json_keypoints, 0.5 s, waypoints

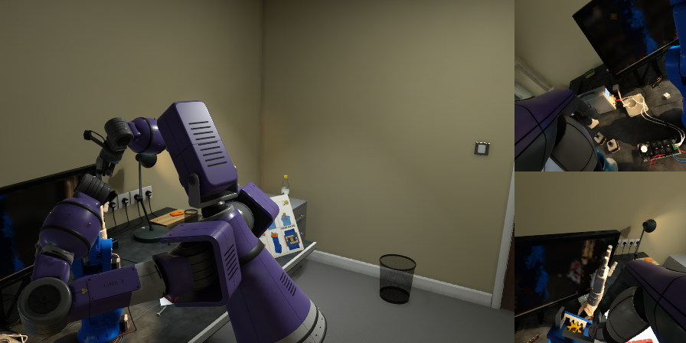R 528 -110 546, 30 17 -94, 51 -86 1, 1, tips 14 35 125, 16 57 126, 7 44 68, -10 41 60. L 431 173 421, 0 0 -100, -100 0 0, 96, tips 15 12 123, 21 -106 124, 4 -106 125, -13 -107 122. Base. Camera -310 1037 908, 25 -94 -23, -97 -26 1
{"right": {"points": [492.0, -130.2, 658.1, 523.1, -100.9, 545.5, 533.8, -118.9, 545.7], "thumb": [14.3, 34.6, 124.8], "index": [16.1, 57.4, 126.3], "middle": [6.5, 43.7, 68.2], "ring": [-9.9, 41.2, 60.2]}, "left": {"points": [430.8, 173.3, 541.4, 372.7, 173.3, 421.4, 488.7, 173.4, 421.4], "thumb": [15.1, 12.0, 123.1], "index": [21.1, -105.7, 124.2], "middle": [4.0, -106.2, 125.3], "ring": [-12.5, -106.9, 121.5]}, "base": [0.0, 0.0, 0.000]}

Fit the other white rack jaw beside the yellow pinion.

{"right": {"points": [492.6, -130.2, 645.3, 524.2, -100.7, 532.9, 534.5, -117.9, 533.1], "thumb": [16.3, 40.6, 123.8], "index": [17.0, 50.9, 124.3], "middle": [6.5, 43.6, 68.0], "ring": [-9.9, 41.3, 60.1]}, "left": {"points": [430.2, 172.4, 542.7, 372.3, 172.4, 422.6, 488.3, 172.5, 422.7]}, "base": [-0.2, -0.1, 0.000]}
